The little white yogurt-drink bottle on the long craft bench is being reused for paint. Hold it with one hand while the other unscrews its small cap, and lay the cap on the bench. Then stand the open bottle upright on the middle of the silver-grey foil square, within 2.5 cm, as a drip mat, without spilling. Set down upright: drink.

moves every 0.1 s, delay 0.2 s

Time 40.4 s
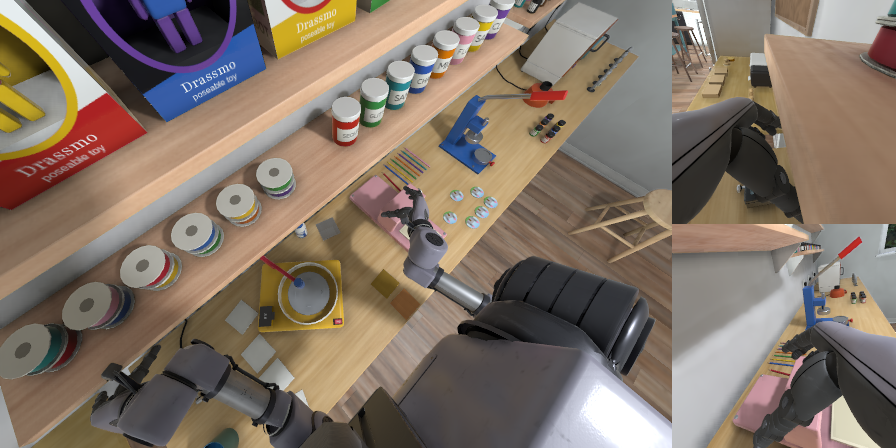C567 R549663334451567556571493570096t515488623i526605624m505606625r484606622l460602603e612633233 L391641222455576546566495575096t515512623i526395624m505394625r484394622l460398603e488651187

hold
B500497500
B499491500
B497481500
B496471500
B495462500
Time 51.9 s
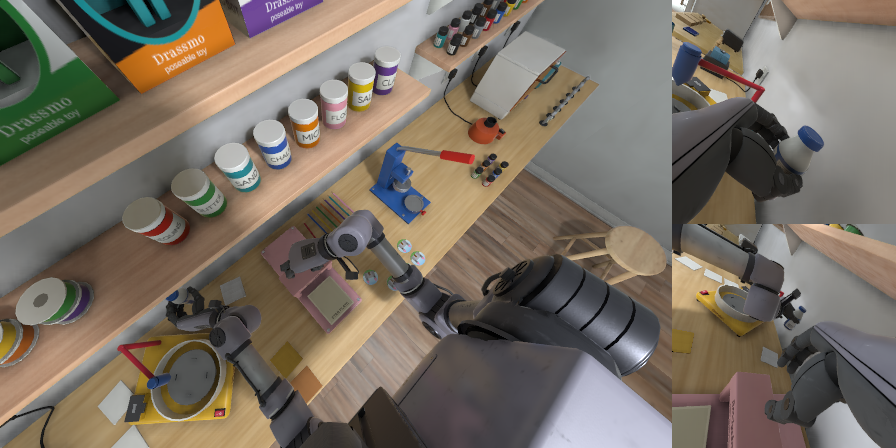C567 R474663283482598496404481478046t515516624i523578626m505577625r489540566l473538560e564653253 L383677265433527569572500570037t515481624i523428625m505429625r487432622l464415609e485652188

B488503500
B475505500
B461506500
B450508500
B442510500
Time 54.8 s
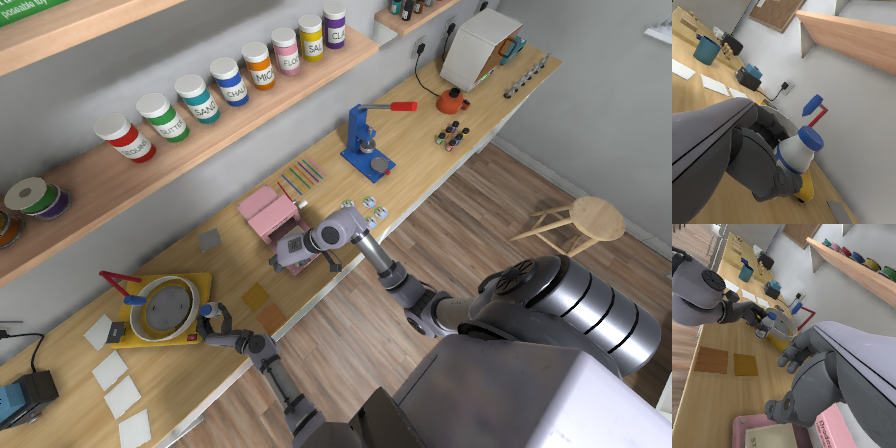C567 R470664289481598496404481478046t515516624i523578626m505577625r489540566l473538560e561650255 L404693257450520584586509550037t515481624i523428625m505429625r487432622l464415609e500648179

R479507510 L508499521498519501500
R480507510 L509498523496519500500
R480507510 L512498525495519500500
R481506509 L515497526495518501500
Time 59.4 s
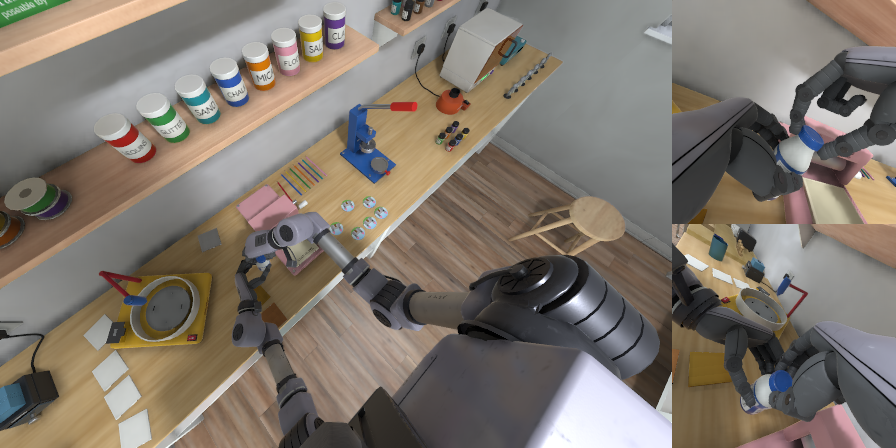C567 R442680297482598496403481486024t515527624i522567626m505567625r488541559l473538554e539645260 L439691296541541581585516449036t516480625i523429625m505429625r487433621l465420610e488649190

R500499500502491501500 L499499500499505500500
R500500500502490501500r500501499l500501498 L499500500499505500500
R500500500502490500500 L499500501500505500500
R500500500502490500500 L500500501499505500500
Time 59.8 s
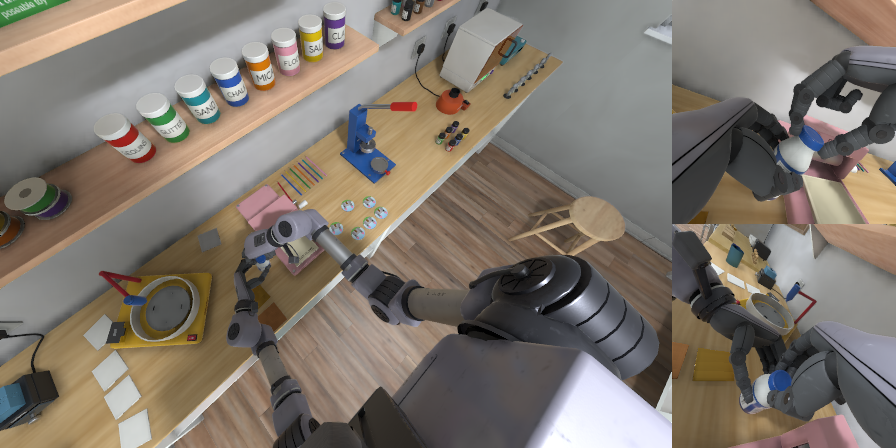C567 R442680297481598497405481474024t517527624i522567625m505566625r488541556l473539553e538645263 L438691296546542578581515444036t516480625i523429625m505430625r487433621l465420610e485649189

R500500500501490500500 L500500500499506500500
R500499500501490500500t501534485m500483492r500501500l500501499 L499500501499505500500
R500500500502490500500 L499500501499505500500
R500500500502490501500 L499500501499505500500
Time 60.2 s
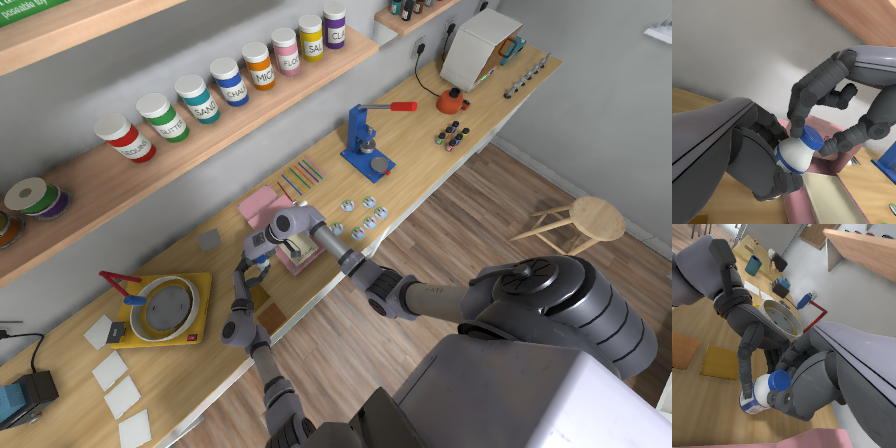C567 R442680297482598496409481462024t517527624i522567625m505566625r488542556l472539551e536644266 L439691296551543574577514438036t516480625i523428625m505429625r487433621l465420610e482649189

R500500500502489501500 L499500500499506500500
R500499501502489500500 L499499501499506500500
R500500501502489500500 L499500501499505499500
R500500500501493500500 L499500500499503500500
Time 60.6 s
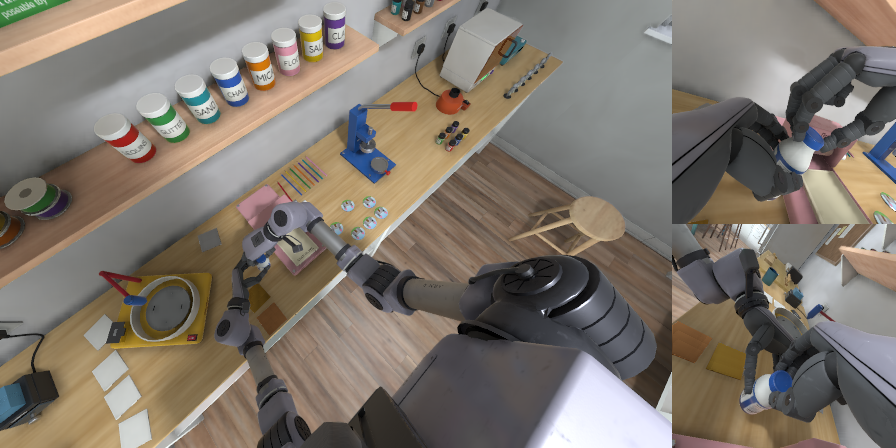C567 R442680297481598497416482448024t515527624i522567625m505567625r488543556l472540550e534643269 L438691296557544570573514433036t516480625i523428625m505429625r487433621l465420610e478648190

hold
hold
R500500500500500500500
hold
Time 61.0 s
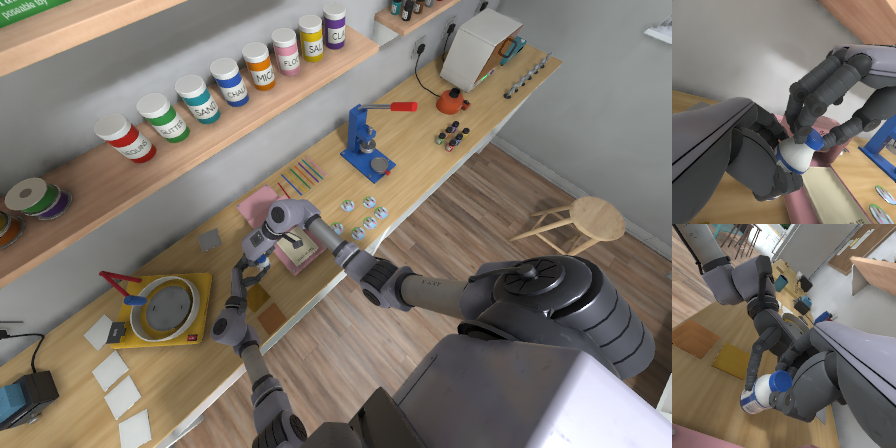C567 R442680297481598496421483442024t514527624i522567625m505567625r488543556l472540550e533641272 L438691296559544567570513430036t516480625i523428625m505429626r487433621l465420610e475648191

hold
Lt502464487m500511496l500501500
R500499501
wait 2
Ll500502500
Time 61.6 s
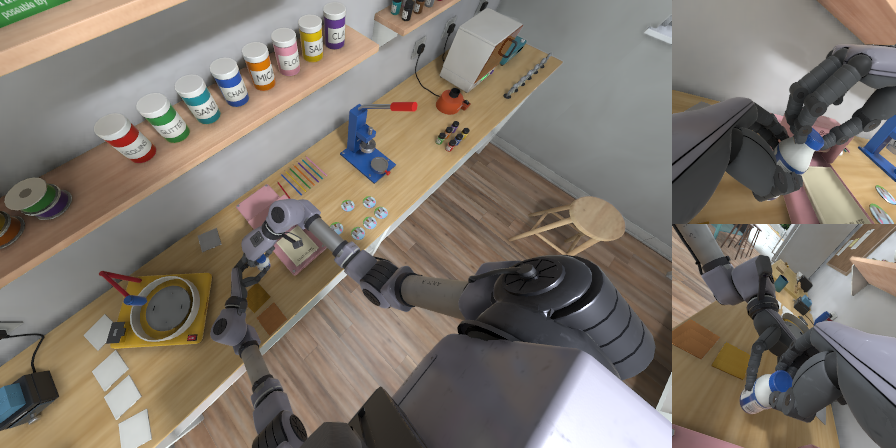C567 R442680297481598496421483442024t515527624i522567625m505567625r488543556l472540550e533641272 L438691296559544567570513430036t516480625i523428625m505429625r487433621l465420609e475648191

hold
R500500500501495500500t503530488i499483494m500484493 L500500500500502500500t501468490i499518496m500510497r500504499
R500500500503486501500t503527490i499484495m500485494 L499500501499507500500t501471491i499516496m500509497r500503499l500501500
R499499501505476501500t502526492i499485496m500486495 L498500502498512500500t501473492l500501500
R499499501507467501500t502525492i499486496m500487495 L497499503497516499500t501475493i499515496m500508497
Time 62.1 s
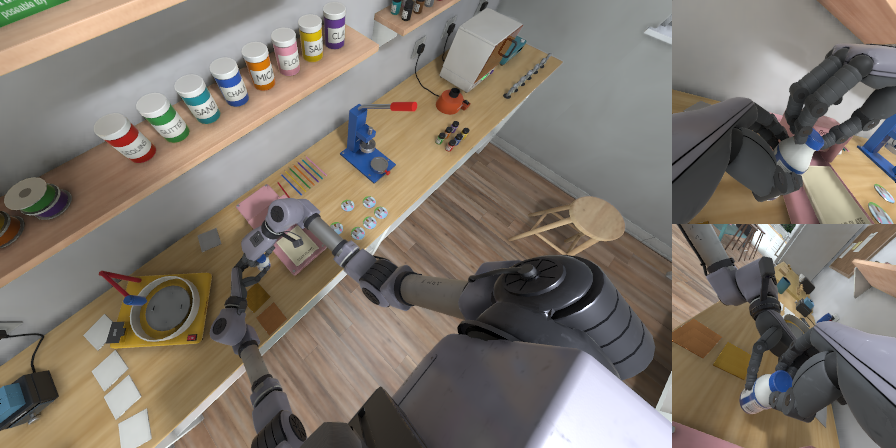C567 R442680297481598496426483435025t514527624i522566625m505566625r488543556l472540550e531640273 L439691296562545565568512427036t516480624i523428625m505429626r487433621l466422609e473648192

R499499501507462501500t502523493i499487496m500488495 L498500504497518499500t501476494l500501500
R499499501507460501500 L498500503496519500500i499514497r500503500
R499499501507460501500t502521494i499489497m500490496 L498500503496519500500t500477494m500508498
R500499500508461501500 L498500503496519500500i499513497m500507498l500501500
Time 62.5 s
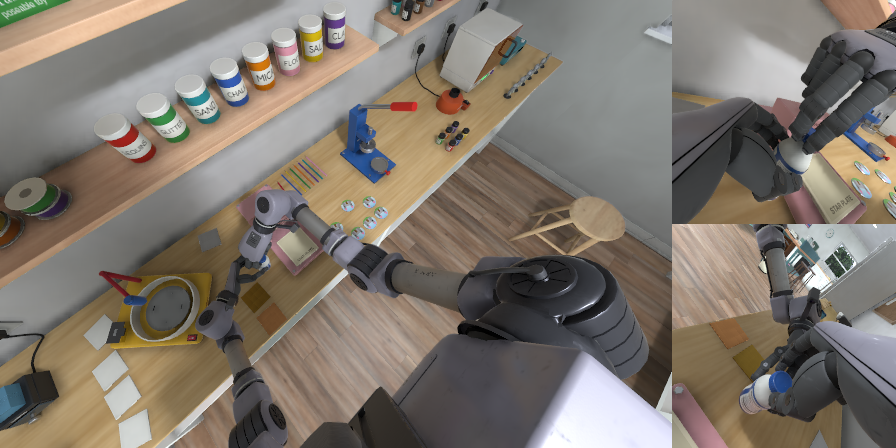C567 R442680298481598496461489409025t514526624i522566625m505566625r488543556l472540550e525635280 L438692297574546549551508414036t515480624i523428625m505429625r487432621l466423609e464645196

R500499500507464501500 L499500503497518499500
R500499500506470501500 L499500502497515500500t501478495r500504499
R500499500504479500500 L499500501498509500500l500501500
L500500500499504500500
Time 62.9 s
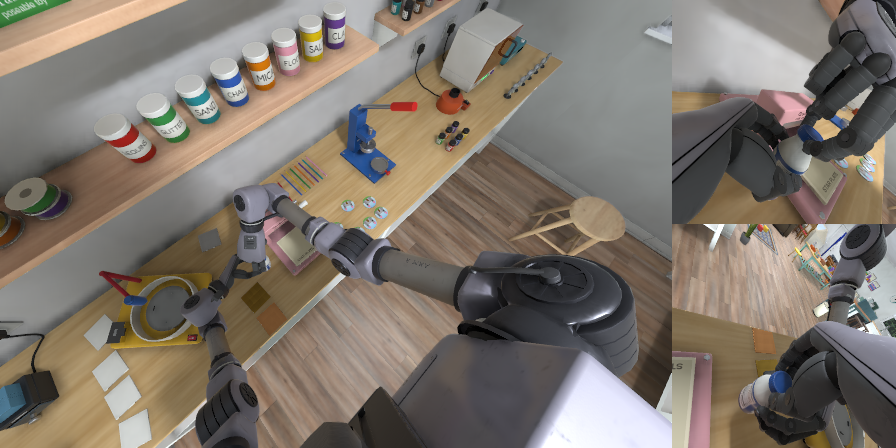C567 R442680298481598496513499401025t514526624i522566625m505566625r488543556l472540550e514624286 L438691297585547526527504404036t515480624i523428625m505429626r487432622l466424609e450637208

hold
R500500500500500500500
hold
hold
